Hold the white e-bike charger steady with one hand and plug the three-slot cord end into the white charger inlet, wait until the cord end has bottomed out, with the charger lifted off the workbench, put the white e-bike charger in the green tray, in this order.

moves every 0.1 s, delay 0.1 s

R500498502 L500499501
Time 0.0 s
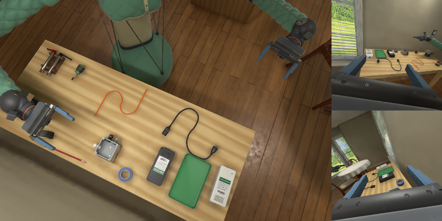C574 R410691282585507448447514416110e280720400 L604697347434511426426504567110e627752497

R501495503501499500500 L499500499499501499500
R502488505503497500495 L497501495499502497500
R505478509506495500500 L494504488497504493500
R508466513509492500496 L491506481496506489500
R510462515510491500500e499470483 L489508478496507489500
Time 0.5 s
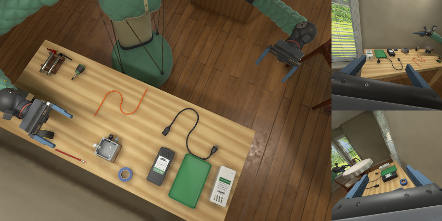C574 R412683285589511455453521414101e280714396 L602699342431515429431514571110e627752490

R509463514510491499500e500468483 L490507479496506489500
R508465514510492500500e502474483 L491507481496506489500
R508466515510492500495e507489481 L491506483496506489500
R509467515509493501500e514506476 L491507482496506490500
R510468515509493501500e521518470 L491507481496506490500
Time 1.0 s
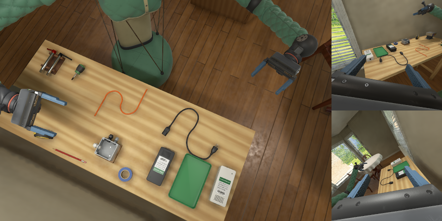C574 R417666291594518471466537413096e281704388 L597703331427523436443531576110e627751476

R511470515510494502495e525522466 L491507480496505490500
R514469517512495503500e530520461 L490507479496506489500
R517470519512496505495e535519457 L490508478495507487500
R521472521512497507500e538513454 L489509475494508486500
R525476523513499510496e542507451 L488511472494509485500
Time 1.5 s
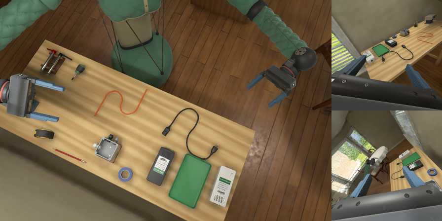C574 R425651300594530484470552420086e295712370 L591708319425534443462548579110e625750461

R527482522513501513500e539495454 L488511471494509484500
R528487522512503514500e533482460 L488510471494510484497
R528492523511505515500 L487510471494510484500
R526497522510506516494 L488510472494510484500
R526500521509506516500 L488510472494511484500
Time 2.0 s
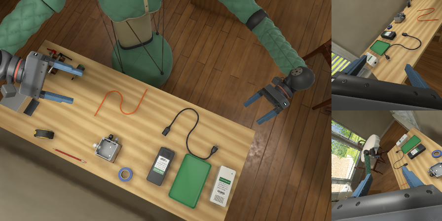C574 R439646310582556487451558435076e310702351 L585714303428550452492563577107e621744442

R525502519508507516497 L488510471494511485500
R526505519508507517500 L488510471494512485500
R525507518507508517496 L489509473495512485500
R526510517507509516500 L490507474495512485500
R527512516506510516496 L490507475495513486500
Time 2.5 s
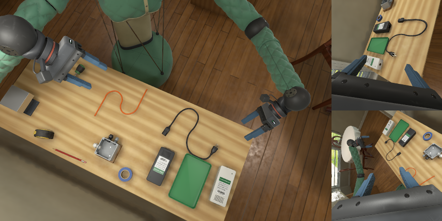C574 R452650318560579487427548451069e327690337 L579720288433564462526568568107e615737424

R529516514506511516500 L490506476495514486500
R530520512505511515496e533477481 L491506477495514487497
R531525510504512514500e528473485 L492506477495514487500
R530527507502514513497e526470488 L492505478496514487500
R531531504501515511500e529476488 L492504479496515487500
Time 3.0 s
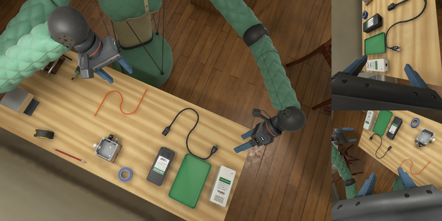C574 R468662323534593484408529473058e343676328 L574724275441576473558563552104e608727408

R531536500500516510500e527476490 L492505480497515487500
R531540496499516508500e531488489 L493504480497515488500
R531542493497517507500e535495488 L493503480497516488500
R531545492496516506500e533494489 L494502480497516488500
R529545491494516505497e533496490 L493503481498516488500
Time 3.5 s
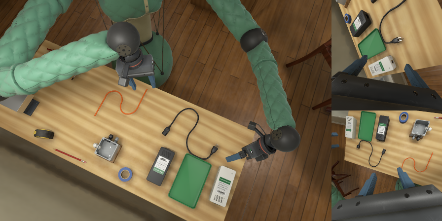C574 R484684320513596474401514501058e358667323 L570727263452586484582550528104e599716394

R528545489493516504497e535507489 L493502482498516488500
R527546488493516504500e539514489 L494502482497516488500
R527547487493515503500e539512491 L494503481497516488500
R527547487493515503500e539501493 L494503481498516488500
R526546486493516503500e540502493 L494502481498516488500
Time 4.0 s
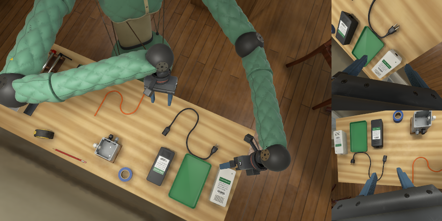C574 R499709313497592462404508527055e376669318 L567730253468594492595532500104e587705382

R525544488493515503500e541512493 L495504481497516488500
R521547489495515503500e540519494 L494508480496516488500
R515548487497515503500e537508497 L493514479495515488500
R507545487500514503500e525509498 L493518479494514488500
R499539489503512503500e517517499 L493521480494512489500
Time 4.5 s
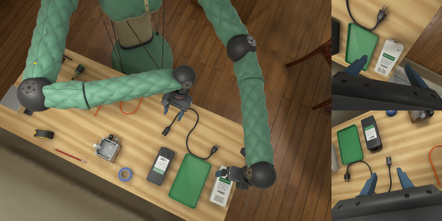C574 R508734306480589458414505551055e394672316 L564737242486599492595512472104e574697373

R495530491505509502500 L494514483494509491500
R494522495504506501500 L495513490496506493500
R496510498502503500500 L498505495497504496500
R498503501501501500500
R500499501
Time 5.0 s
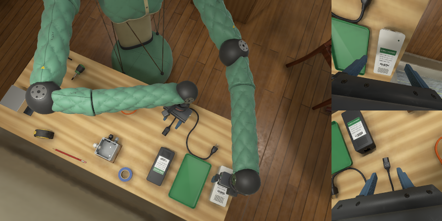C574 R506744303475591466420500560055e395677316 L563742236495599487592500461104e569697370

hold
hold
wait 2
R500497502
hold
hold
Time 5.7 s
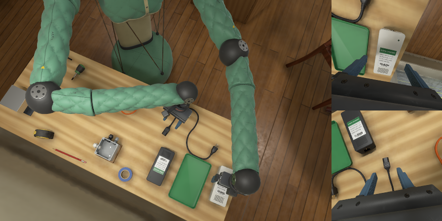C574 R506744303475591466420500560055e395677316 L563742236495599487592500461104e569698370

hold
R499504500500500500496 L499504502500500500495
R497510498500500500489 L498511502500500500488
R495519495 L498520501
R493525492500500500488 L498525500500499500496
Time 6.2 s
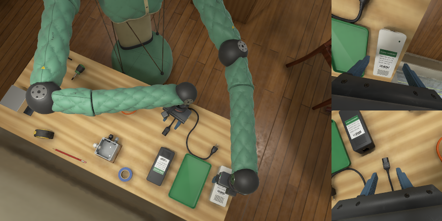C574 R505748302475591466420500560044e394680316 L563747235495599487592500461092e568700370

R493525492 L497526501
R494521494 L497522501e474503491
R496513497 L498514502e476498490
R498506499 L499506502
L500502503
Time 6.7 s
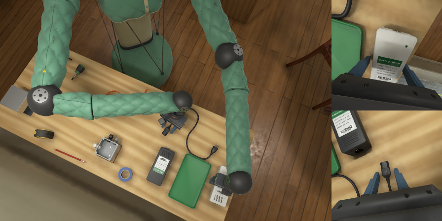C574 R502758299475591466420500560040e392684316 L562757235495599487593500462088e566703370

R500500501
hold
R500499501500500500460 L500498502500500500460
L500498503500500500460
L499498503500500500460
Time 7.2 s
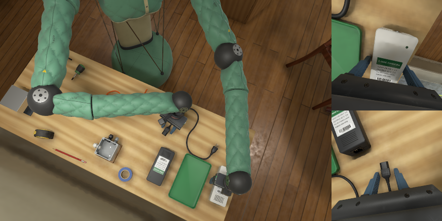C574 R502758299475591466420500560023e392684316 L562758235495599488593500462070e565703370

L500498503499500501460
L500498503500500500490
L500498503500500500490
L499498503499500501490
hold
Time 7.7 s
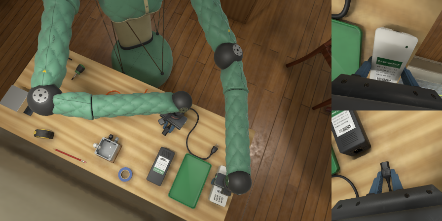C574 R502758299475591466420500560023e392684316 L562758235495599487593500462070e565703370

hold
hold
hold
R500493501500499500500 L500494503500500501500
R501487500499498500500 L500490504501499501500
R501478500498496499500 L500482505501499502500
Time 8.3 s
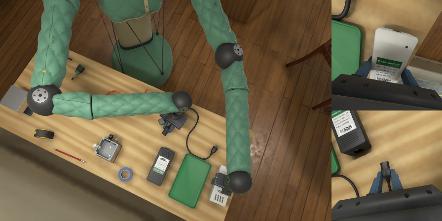C574 R502756298475591466419500559023e391683316 L562757235494599488593501463070e566703370

R501472500497493498500 L500476506502498502500
R501470498496490498500 L500471508502497503500
R502472497496487498500 L498470510502496504500
R502476495495484498500 L497471512502494506500
R503479495495482498500e488489502 L495474512502492508500
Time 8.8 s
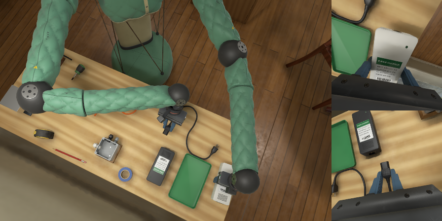C574 R503743297486589456409507541023e386676316 L561745238489599491595508469070e570700371

R502481495495481498500e486490502 L495475513501491508500e500495499
R502480495495481498500 L494476513501491509500
R503480495494481498500 L494473513501490509500
R502483496494481498500 L493477514501490509500
R503482496495481498500 L494476513501490508500
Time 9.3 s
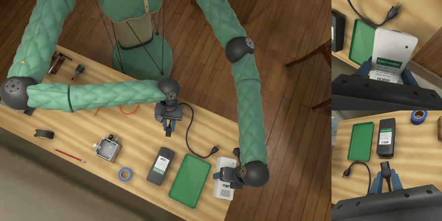C574 R504734294506584446401512508023e376670318 L558733244476596490596523485070e578702376

R502481496495481498500 L495475513501490509500
R503481496495481498500e481496504 L494476513501490509500
R503480496494481497500e482495505 L494475513501490509500
R503481497494481497500e482499504 L494475513501490509500e504502503
R502481497495481498500 L494475513501490509500e505500504
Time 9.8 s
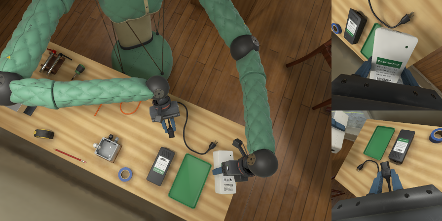C574 R505725291528578444405515473023e365666321 L555722250464592486593537503070e585705380

R503480497495481498500 L495474513501490509500
R503482498495482497500 L494477513501490509500
R503481497494481497500 L495476513501490509500
R503480497494482497500 L495476513501491508500
R504479498495481497500e485498505 L495474513501490509500
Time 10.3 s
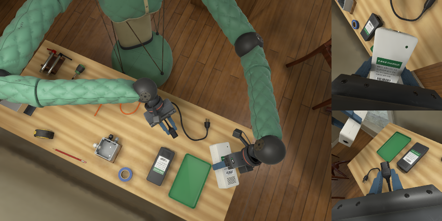C574 R507716289549571449420514442023e354666324 L552711256453586480584550520070e591708385

R504480498495481497500e487497505 L495475513501490509500
R503481499495483497500e489499504 L496477512500491508500
R503484499496485497500e494502502 L496479510500492507500
R502487500497489497500e497501501 L497483508500494505500
R501492500498492498500 L498489506500496504500
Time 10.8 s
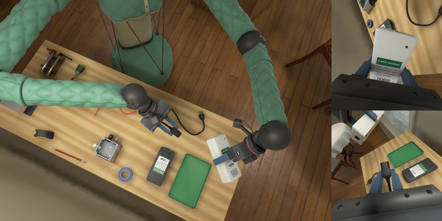C574 R508708288565565460440512421023e347663327 L550701261446580473573560533070e595711389

R501495500
R501496501
L501497502
R500498502499500500500
hold
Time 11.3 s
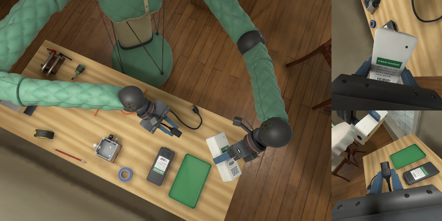C574 R508707287567564462443512419023e346663327 L549700262445579472571561534070e595712390

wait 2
R501499502
hold
R502499503 L501496502
hold
L501496503
hold
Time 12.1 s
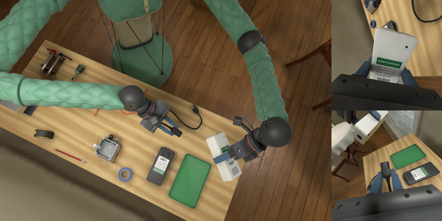C574 R509707288567564462443511419023e347663327 L549700262445579472571561534070e595712390

hold
R500497501500499500500 L500495503502500502500
R501496501500497500500 L499492504503500505500
R501493501499495499500 L497487507505499508500
R502491501498494498500 L496484509508498511500
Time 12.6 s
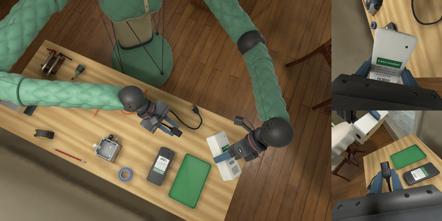C574 R509706287568563463445511417023e346663327 L549698263442577475568563536070e595712389

R502489500498492497500 L495480511510498514500
R502489500498491497500 L494479512511498515500
R502488500497491497500 L495479512511498516500
R502488500497491497500 L495478512511498516500
R502488500498491497500 L495478512511498516500
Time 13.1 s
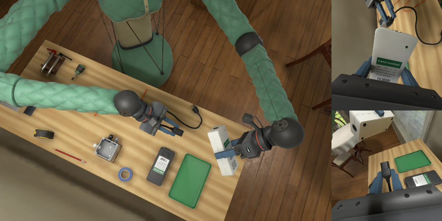C574 R510701287576558471458510410023e344663329 L546689268425564486549570552070e592714388

R503488501498491497500e504502498 L495477512511498516500
R503487500498491497500 L495477512512498516500
R504487500498492496500 L496478511511498516500
R504488500498492495500 L496478511511498515500
R504487500498492495500 L496478511511498516500
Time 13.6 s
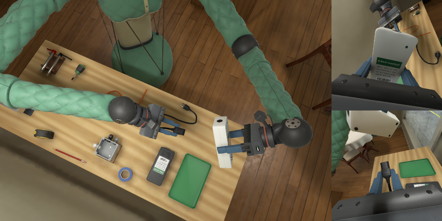C574 R511696286583553481473509404023e343665329 L543679273410543493527568568070e589718387

R504487500498492495500 L496477511511498516500
R505486501498492495500 L496478511511497516500e494510498
R506487500499492495500 L497476511511498516500
R506486500499492494500 L497477511511498516500
R506486500499492493500 L497477510512498517500
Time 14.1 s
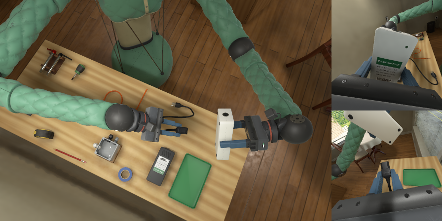C574 R513690285589545493488508401023e344673328 L541668278402517496507557582070e587725388

R506486499499493493500e511525494 L497477510512498516500
R506486500500493493500 L498477511511498516500
R507485500500493493500 L498476511511497516500
R507486500500494493500 L498477510511497516500
R507486499500494492500 L498477509511498516500
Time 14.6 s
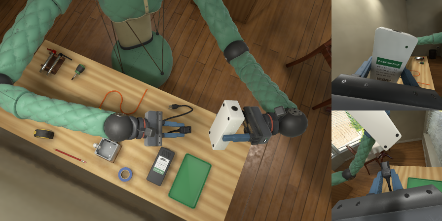C574 R516683284594533504502508400023e347684326 L539657282401490492489538592070e584735391

R506486500500493492500 L498478510511498516500
R506486500499493493500 L498477510511498516500
R507484501499493494500 L499477510511498517500
R508485502499494495500 L499478509510498516500
R508485503499494496500 L500482508509498513500
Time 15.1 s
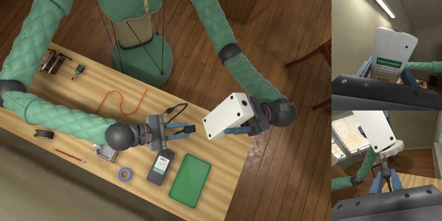C574 R519677283596522515514506401023e354694324 L538646286408465484478513597070e579745394

R509484504498494496500 L499484507508498511500
R509485505497494497500 L500489505505499508500
R508488505498495498500 L500492504502500504500
R506489503498497499500 L500495502501500502500
R504492503499498500500
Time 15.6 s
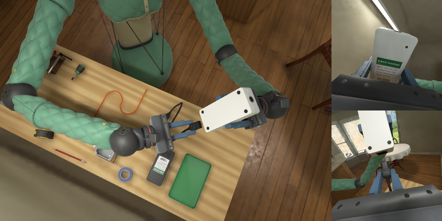C574 R523670284595517524524502403023e361697322 L538641288414455478475500597070e578748395

R503494503499499500500 L500498502
hold
hold
hold
hold
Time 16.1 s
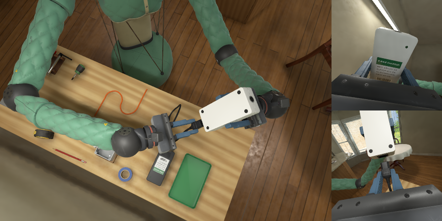C574 R524669285595518525526500403023e362696322 L538641288414454477475500597070e578749396

hold
R500498501
hold
hold
hold
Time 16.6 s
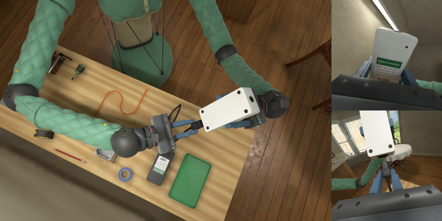C574 R524669284595518525526500403023e362696322 L538641288414454478475500597070e578749396

R501497502
R503496503
R504494503500500499500
R505494503499500499500
R505494503
R504494503
